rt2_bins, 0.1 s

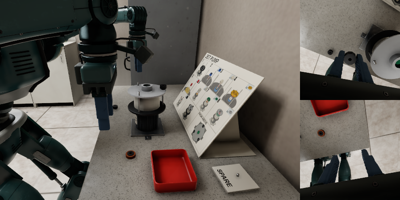R 392 -266 217, 0 1 -100, 1 -100 -1, 50. L 463 166 215, 0 0 -100, 24 -97 0, 25. Base. Camera 462 -614 404, 6 92 -40, 100 -6 0

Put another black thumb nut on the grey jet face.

0 128 128 128 128 128 128 139 128 109 130 128 128 157 255 128 128 128
